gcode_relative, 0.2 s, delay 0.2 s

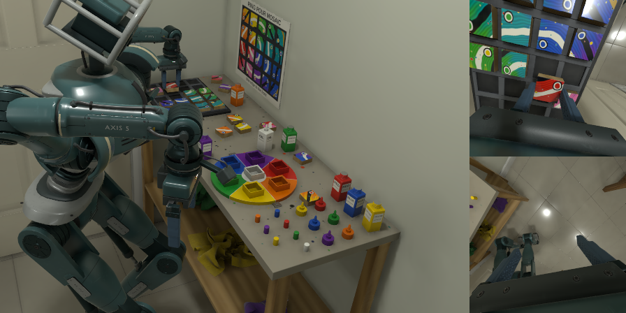R 361 -411 301, 0 0 -100, 0 -100 0, 110. L 33 694 64, -1 1 -100, -82 -57 1, 47. Base. Camera 540 -1146 923, -10 84 -53, 98 16 7

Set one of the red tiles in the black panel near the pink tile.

T2 G91 G1 X0.0 Y0.0 Z0.0 A0.0 B0.0 C0.0 S39.1
M100 (base) -11.9 27.1 0.1
